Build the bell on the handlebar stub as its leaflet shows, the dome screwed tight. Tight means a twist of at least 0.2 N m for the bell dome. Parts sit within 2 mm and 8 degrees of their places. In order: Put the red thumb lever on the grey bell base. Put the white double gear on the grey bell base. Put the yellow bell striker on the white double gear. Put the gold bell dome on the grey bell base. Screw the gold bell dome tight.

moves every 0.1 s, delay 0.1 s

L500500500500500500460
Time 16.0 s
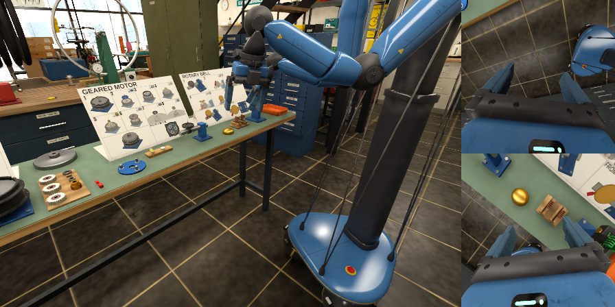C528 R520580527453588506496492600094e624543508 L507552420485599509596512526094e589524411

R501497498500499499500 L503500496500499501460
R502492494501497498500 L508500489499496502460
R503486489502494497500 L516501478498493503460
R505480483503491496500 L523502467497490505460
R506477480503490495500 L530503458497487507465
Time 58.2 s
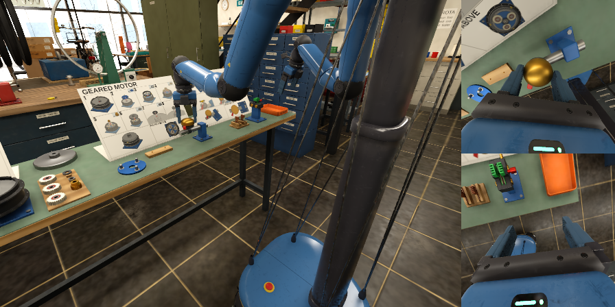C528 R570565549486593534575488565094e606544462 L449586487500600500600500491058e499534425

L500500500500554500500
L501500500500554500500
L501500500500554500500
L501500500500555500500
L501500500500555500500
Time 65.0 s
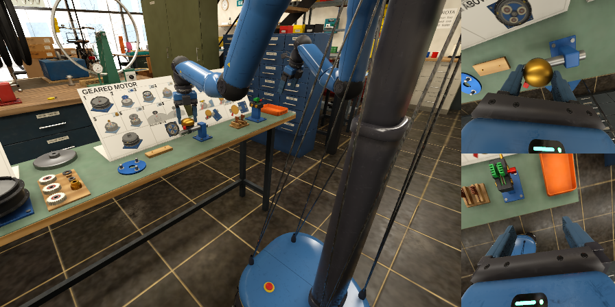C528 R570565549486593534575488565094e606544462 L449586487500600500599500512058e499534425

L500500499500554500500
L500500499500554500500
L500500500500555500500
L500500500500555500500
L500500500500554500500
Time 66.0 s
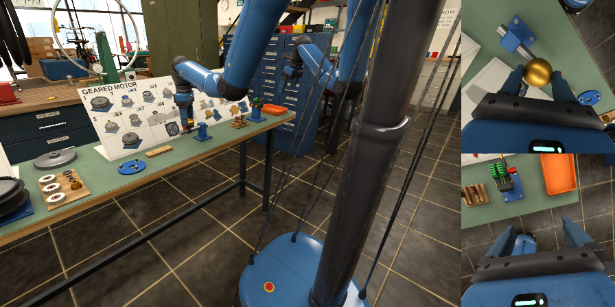C528 R570565549486593534575488565094e606544462 L449586487500600500463500407058e499534425

L500500500500554500500
L500500500500555500500
L500500500500555500500
L500500500500554500500
L500500500500554500500
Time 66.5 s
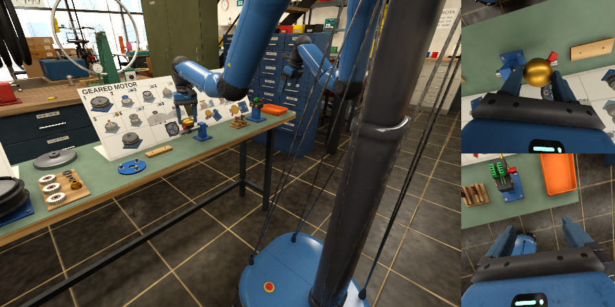C528 R570565549486593534575488565094e606544462 L449586487500600500403500475058e499534425

L500500500500555500500
L500500500500555500500
L500500500500554500500
L500500500500554500500
L500499500500555500500
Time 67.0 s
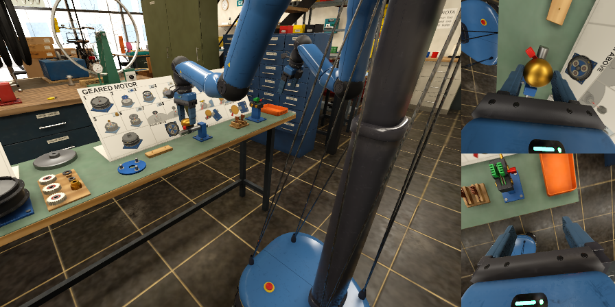C528 R570565549486593534575488565094e606544462 L449586487500600500429500571058e499534425

L500499500500555500500
L501499500500554500500
L501499500500554500500
L501499500500555500500
L500499500500551500500
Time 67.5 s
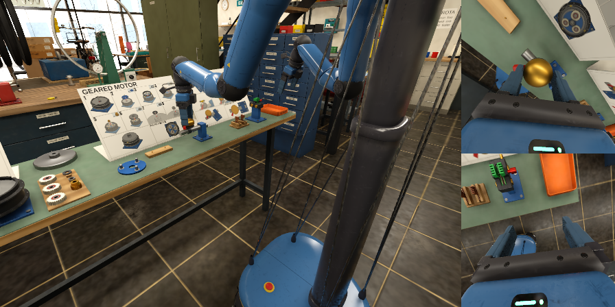C528 R570565549486593534575488565094e606544462 L449586487500600500535500594058e499534425

L500499499500532500500
hold
hold
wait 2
L501499500500500500510
L501499500500496500509
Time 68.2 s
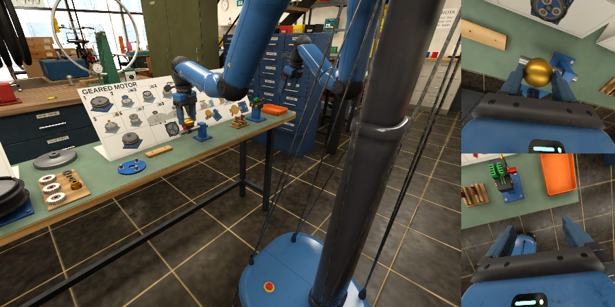C528 R570565549486593534575488565094e606544462 L449586487500600500560500580058e499534425

L500499499500476500500
L500499499500456500500
L501500500500447500500
L501500500500446500500
L500500500500446500500
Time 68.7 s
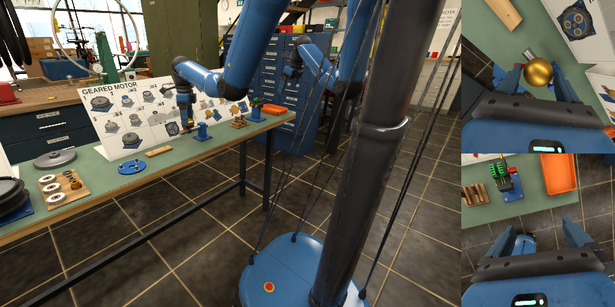C528 R570565549486593534575488565094e606544462 L449586487500600500488500599067e499534425

L500500500500446500500
L500500500500445500500
L500499500500445500500
L500499500500446500500
L500500500500446500500
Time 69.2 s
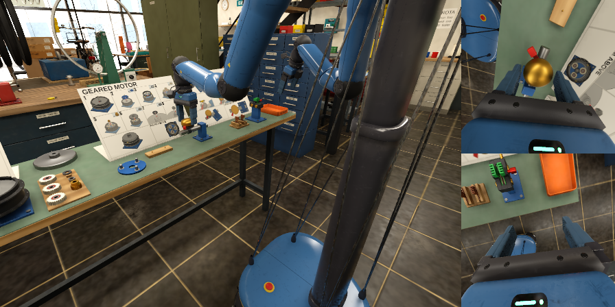C528 R570565549486593534575488565094e606544462 L449586487500600500413500549067e500534425

L500500500500446500500
L500500500500445499500
L500499500500445499500
L500499499500446500500
L500500499500446500500
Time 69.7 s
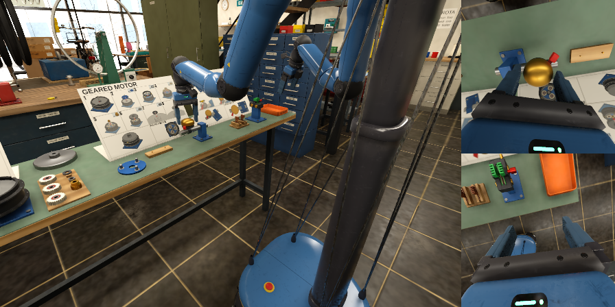C528 R570565549486593534575488565094e606544462 L449586487500600500419500441067e499534425

L501500500500445500500
L500500500500445500500
L500500500500446500500
L500500500500446500500
L500499500500446500500
